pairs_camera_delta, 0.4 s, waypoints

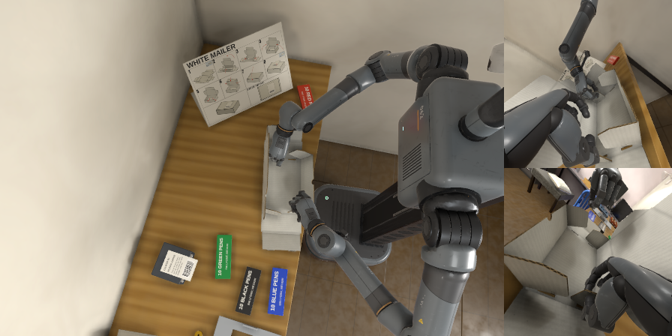R 103 -41 1361, -13 30 95, -30 90 -32, 0, tips 16 36 106, 24 50 109, 6 46 60, -14 43 56. L 163 144 1220, -38 8 92, 19 98 0, 17, tips 17 -23 108, 26 -70 109, 6 -44 75, -13 -40 67. Base. Camera 1309, -1 -33 -94

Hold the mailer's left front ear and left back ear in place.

R: position x=+6 y=+4 z=+22 rotation rx=-0.2 ry=+2.0 rz=-1.0 grip=+1 thumb thumb_x=+5 thumb_y=+22 thumb_z=-11 index index_x=-1 index_y=-19 index_z=-18 middle middle_x=+0 middle_y=-1 middle_z=+3 ring ring_x=+0 ring_y=+0 ring_z=+0 | L: position x=-2 y=+11 z=+30 rotation rx=+0.0 ry=+0.6 rz=-1.7 grip=-7 thumb thumb_x=+0 thumb_y=-5 thumb_z=+0 index index_x=+0 index_y=+5 index_z=+0 middle middle_x=+0 middle_y=+0 middle_z=-1 ring ring_x=+0 ring_y=+0 ring_z=+1 | base forward=+0 left=+0 turn_left=+0.0
